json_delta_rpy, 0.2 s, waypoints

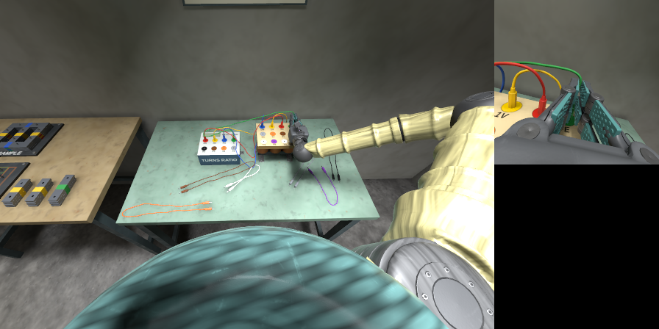R 771 -453 207, 97 -25 -4, -26 -97 -1, 6. Base. Head -16 53. Camera 122 -22 810, 58 -17 -80, -28 -96 0

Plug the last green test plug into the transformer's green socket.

{"arm": {"position": {"x": 0.4, "y": 0.2, "z": 1.3}, "rotation": {"roll": 0.0, "pitch": -0.5, "yaw": 0.0}, "grip": 0.16}, "head": {"pan": 0.1, "tilt": 0.0}}
